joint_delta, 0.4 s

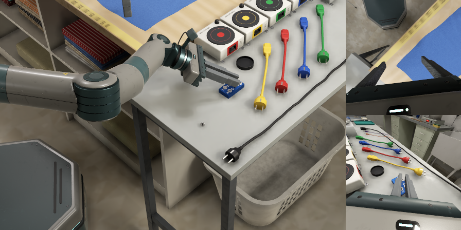R joints 99 31 -114 98 -149 63 99, 836 -177 46, 84 -7 -53, -9 -100 0, 11. L joints 101 37 -85 110 103 -98 74, 550 162 129, 0 0 -100, 0 100 0, 128. Torso joints 593. Camera 546 -1374 1235, 6 67 -74, 99 -13 -4

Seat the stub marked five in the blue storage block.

R490498500494491498503489
